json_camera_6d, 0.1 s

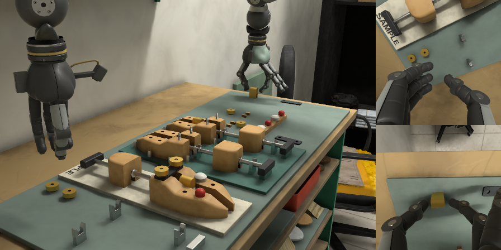R 226 -129 1445, -1 94 34, 88 17 -45, 36, tips 0 -27 145, 23 101 131, 0 26 146, -23 102 129. L -222 35 720, 0 94 34, 49 30 -82, 20, tips 0 19 145, 23 -18 147, 0 -18 147, -23 -18 147. Base. Camera 1320, 1 -94 -34
{"right": {"position": [0.226, -0.129, 1.445], "rotation": [0.482, -0.296, 0.825, 0.876, 0.170, -0.451], "gripper": 0.036, "thumb": [0.000, -0.027, 0.145], "index": [0.023, 0.101, 0.131], "middle": [0.000, 0.026, 0.146], "ring": [-0.023, 0.102, 0.129]}, "left": {"position": [-0.222, 0.035, 0.720], "rotation": [0.871, -0.163, 0.463, 0.491, 0.299, -0.819], "gripper": 0.020, "thumb": [0.000, 0.019, 0.145], "index": [0.023, -0.018, 0.147], "middle": [0.000, -0.018, 0.147], "ring": [-0.023, -0.018, 0.147]}, "base": [0.000, 0.000, 0.000]}

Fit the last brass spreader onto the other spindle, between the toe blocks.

{"right": {"position": [0.226, -0.129, 1.445], "rotation": [0.482, -0.296, 0.825, 0.876, 0.170, -0.451], "gripper": 0.034, "thumb": [0.000, -0.025, 0.145], "index": [0.023, 0.103, 0.129], "middle": [0.000, 0.025, 0.146], "ring": [-0.023, 0.102, 0.130]}, "left": {"position": [-0.222, 0.035, 0.720], "rotation": [0.871, -0.164, 0.463, 0.491, 0.299, -0.818], "gripper": 0.019, "thumb": [0.000, 0.019, 0.145], "index": [0.023, -0.018, 0.147], "middle": [0.000, -0.017, 0.147], "ring": [-0.023, -0.018, 0.147]}, "base": [0.000, 0.000, 0.000]}
